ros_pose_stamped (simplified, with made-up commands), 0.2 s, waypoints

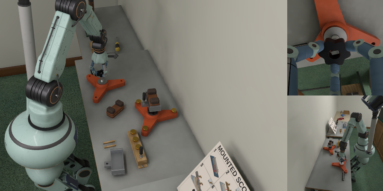R 273 349 126, 0 1 -100, -70 -72 0, 39, tips 0 -28 145, 23 13 145, -25 14 146. Base. Camera 97 -1091 1237, 21 71 -67, 96 -28 1
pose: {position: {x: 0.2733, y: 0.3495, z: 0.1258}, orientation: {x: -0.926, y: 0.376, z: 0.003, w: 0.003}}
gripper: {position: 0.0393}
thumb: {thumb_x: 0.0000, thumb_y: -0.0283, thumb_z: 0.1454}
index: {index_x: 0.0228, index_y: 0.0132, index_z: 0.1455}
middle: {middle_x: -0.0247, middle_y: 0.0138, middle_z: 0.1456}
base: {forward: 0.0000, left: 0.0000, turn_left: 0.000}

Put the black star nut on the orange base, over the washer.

pose: {position: {x: 0.2723, y: 0.3496, z: 0.1198}, orientation: {x: -0.926, y: 0.377, z: 0.003, w: 0.002}}
gripper: {position: 0.0242}
thumb: {thumb_x: 0.0000, thumb_y: -0.0061, thumb_z: 0.1351}
index: {index_x: -0.0045, index_y: -0.0028, index_z: 0.1295}
middle: {middle_x: 0.0038, middle_y: -0.0035, middle_z: 0.1286}
